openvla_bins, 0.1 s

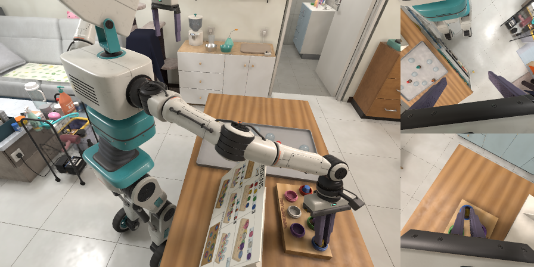R 392 340 716, 7 94 33, -98 13 -15, 14. L -158 -475 1082, 0 78 63, -77 -40 50, 128. Base. Camera 781, 0 -78 -63

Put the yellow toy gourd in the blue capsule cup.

128 128 128 128 128 128 55 128 128 128 128 128 128 255 128 128 128
